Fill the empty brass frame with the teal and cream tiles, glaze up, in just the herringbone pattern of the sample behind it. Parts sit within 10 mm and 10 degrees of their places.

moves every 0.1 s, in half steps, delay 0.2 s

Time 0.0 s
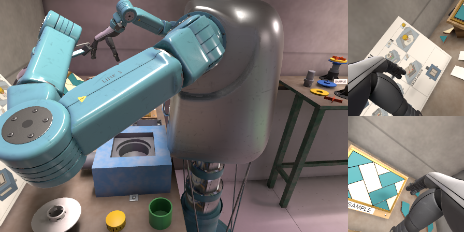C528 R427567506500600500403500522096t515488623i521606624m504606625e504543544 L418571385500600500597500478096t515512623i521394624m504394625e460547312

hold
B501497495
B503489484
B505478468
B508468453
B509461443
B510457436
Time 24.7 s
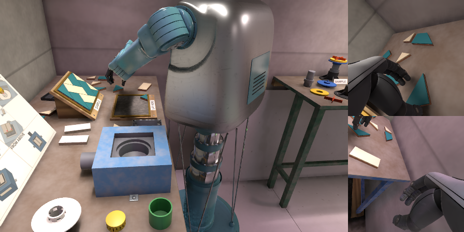C528 R518595577500600500421500561032t515523624i524570625m507570626e606528582 L428614549500600500595500467056t515489624i524418626m506418625e456564468

L500518500i500505500m500505500e496496502
L500508500t500496500i500506500m500505500
Lt500496500i500506500m500505500
Li500506500m500505500
Lt500501500i500501500m500505500
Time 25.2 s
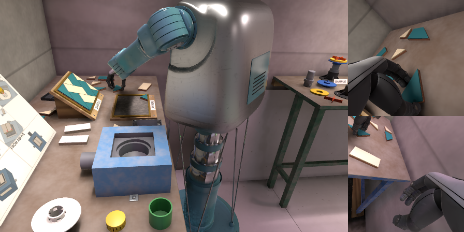C528 R518595577500600500421500561032t515523624i524570625m507570626e606528582 L428619549500600500595500468044t515483624i524424626m506424625e455563468

Lm500505500
Lm500505500
Lm500505500
Lm500505500
Lm500503500
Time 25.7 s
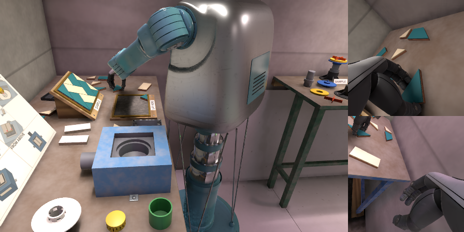C528 R518595577500600500421500561032t515523624i524570625m507570626e606528582 L428619549500600500595500467041t515484624i524426626m506432626e455563468

Lt500495500i499504499m500501499
Lt501492499i499505499m500501499
hold
Lt500493499i500504499m500503499
L500496500t500492499i500505499m500504498
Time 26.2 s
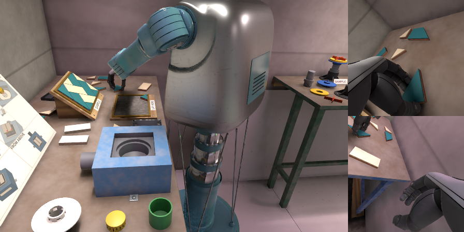C528 R518595577500600500421500561032t515523624i524570625m507570626e606528582 L428619549500600500595500467037t515482624i524427625m506434625e455563468

L500492500
L500482500t501490499i499506500m500505499e487486500
L500472500i499506499
L501464493500506500500t501489499i499507499
L506464479499518498500
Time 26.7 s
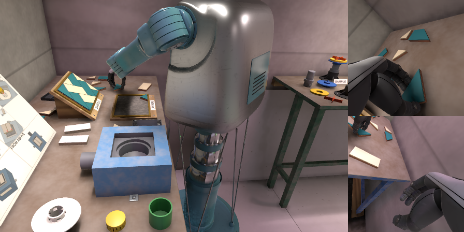C528 R518595577500600500421500561032t515523624i524570625m507570626e606528582 L428617550500600500595500467035t515482624i524428626m507435625e454562468

L508466458499534498500t501487498m499505498
L514470437500554500500t501486498i499507499m499506498
L518478424500566500500
L521486421500570500500
L523494420499572498500
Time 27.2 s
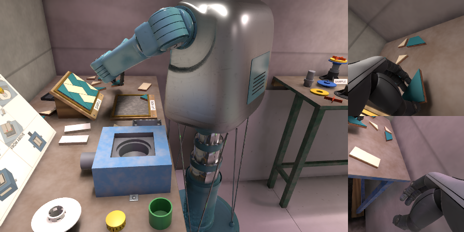C528 R518595577500600500421500561032t515523624i524570625m507570626e606528582 L430609541500600500584500446035t515482625i524429626m506435625e443563454

L521496421499572498500
L521498421499572498500e468472398
L521500421499572498500e474464406
L521502421499572498500e482462413
L521502421499572498500
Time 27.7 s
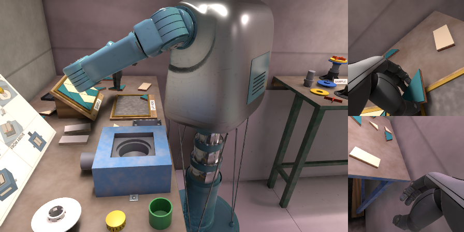C528 R518595577500600500421500561032t515523624i524570625m507570626e607528582 L436606518500600500528500404034t515481625i523428626m506436625e432561425

L519506421499572498500
L519506421500572500500
L519508421502570499500
L519510421499570498500
L519512421499572498500
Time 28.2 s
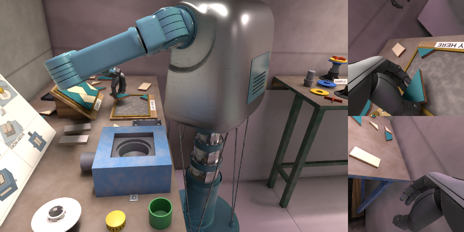C528 R518595577500600500421500561032t515523624i524570625m507570626e606528582 L441607499499600499470499405034t515481625i523428626m506436625e429552406

L519512421499570498500
L516510432499560498500
L511508450499546498500
L507506470500530500500
hold
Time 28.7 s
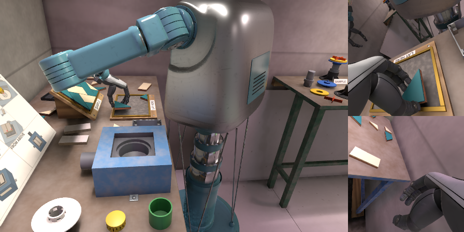C528 R518595577500600500421500561032t515523624i524570625m507570626e606528582 L446610479500600500420500440034t515481625i523429626m506436625e430550397

hold
L500500500497500499500
hold
hold
L498504501500498500500
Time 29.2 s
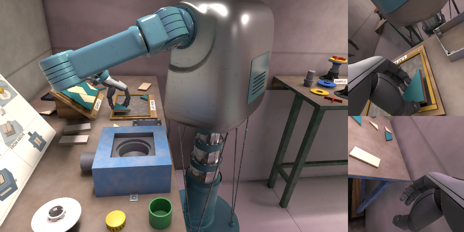C528 R518595577500600500421500561032t515523624i524570625m507570626e606528582 L447611475500600500413500451034t515481625i523429626m506436625e431550397

L499508503
L501512502
L500514500
L500514500t500486497i500508498m500505498
L500512500t500490498i500506499m500504499
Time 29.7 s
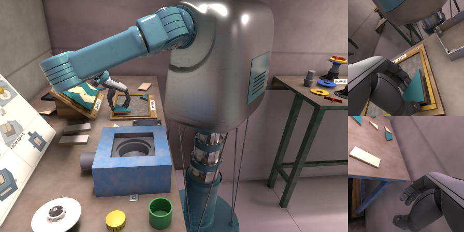C528 R518595577500600500421500561032t515523624i524570625m507570626e606528582 L447613475500600500413500450034t515481625i523429626m506436625e431550397

Lt500497500i500502500m500501500
L500504500t501500500i499499500m500499500
Lt501501500i499498500m500499500
Lt501501500i500498500m500498500
Lt500502500i500497500m500497500
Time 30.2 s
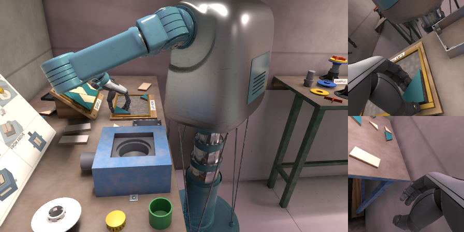C528 R518595577500600500421500561032t515523624i524570625m507570626e606528582 L447615475500600500413500450037t514483625i523428626m506434626e431551398

Lt500505500i500495500m500492500
Lt500506500i500494500m500488500
Lt500503500
Lt500499500
hold
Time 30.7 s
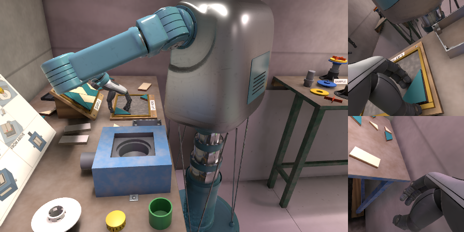C528 R518595577500600500421500561032t515523624i524570625m507570626e606528582 L447615475500600500413500450050t515487625i523422626m506424626e431552398

L500494500
L500486500
L500480500i500501500
L500476500
L500476500503500501500
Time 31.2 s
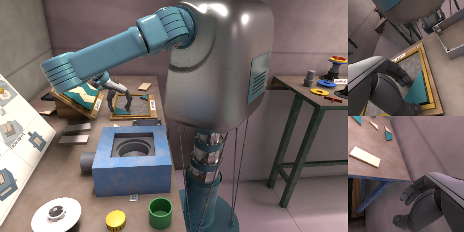C528 R518595577500600500421500561032t515523624i524570625m507570626e606528582 L447614475500600500413500450050t515486625i523420626m506421626e431551398

L500480500
L500486500
hold
hold
hold
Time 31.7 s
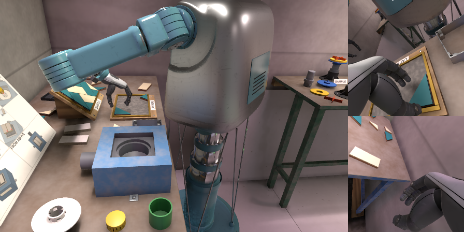C528 R518595577500600500421500561032t515523624i524570625m507570626e606528582 L447608475500600501413500450050t515486625i523421626m506421626e431549396

R500496500 L500496500
R500484500e502488499 L500484500e506496499
R500468500e503474496 L500468500e514492497
R500454500e505464496 L500454500e517484498
R500444500e506462495 L500446500e517480498
R500448500e505462496 L500448500e515476499
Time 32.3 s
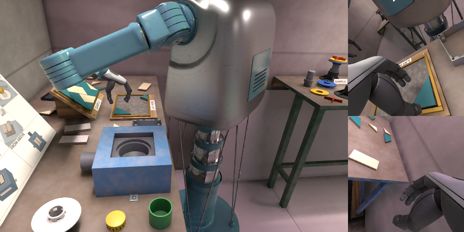C528 R518590577500600500421500561032t515523624i524570625m507570626e607525582 L447603475500600501413500450050t515486625i523421626m506421626e432548396

R500458500e503464496 L500458500e513474500
R500460500e503466496 L500462500e512472501
R500458500e503466496 L500458500e512472501
R500460500e503466496 L500460500e513474503
R500464500e501468497 L500464500e513476505
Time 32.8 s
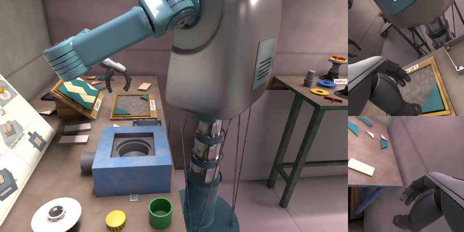C528 R518578577500600500421500561032t515523624i524570625m507570626e608516580 L447591475500600501413500450050t515486625i523421626m506421626e436541396

R500474500e501472497 L500472500e515480504
R500488500e499488498 Le513494505
hold
hold
hold
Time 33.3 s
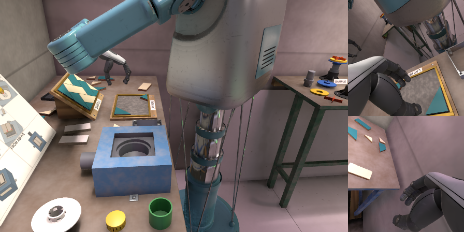C528 R518571576500600500421500561032t515523624i524570625m507570626e608508580 L447584475500600501413500450050t515486625i523421626m506421626e439536397

hold
hold
B500500498
B503499491
B507497480
R499500503 B510495468
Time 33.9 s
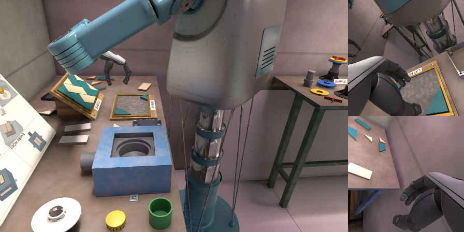C528 R519570577500600500421500561032t515523624i524570625m507570626e608509579 L447584475500600501413500451050t515486625i523421626m506421626e439537397

B513494457
B516493448
B518491441
B520490435
B522489429
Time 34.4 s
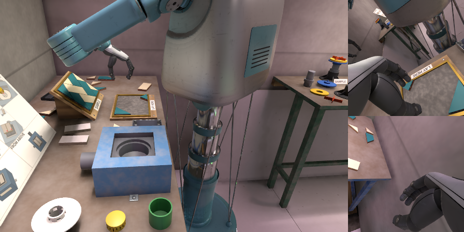C528 R532570585500600500430500571032t515523624i524570625m507570626e621509576 L447583494500600501407500463050t515486625i523421626m506421626e429537418

B522489426
B523488424
B523488424
B522489427
B521489431
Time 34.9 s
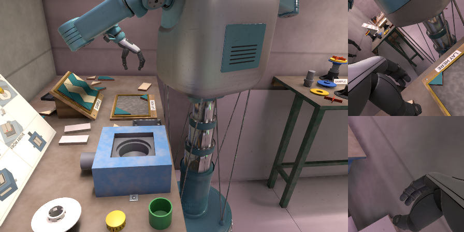C528 R562570597500600500452500588032t515523624i524570625m507570626e645509563 L455584533500600501401500490050t515486625i523421626m506421626e417537464

B520490435
B517491442
B515493451
B512495460
B509496470
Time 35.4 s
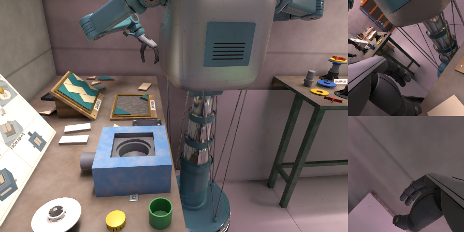C528 R590570600500600500475500597032t515523624i524570625m507570626e664509545 L471584563500600501401500514050t515486625i523421626m506421626e418537510

B506497481
B503499492
hold
hold
hold
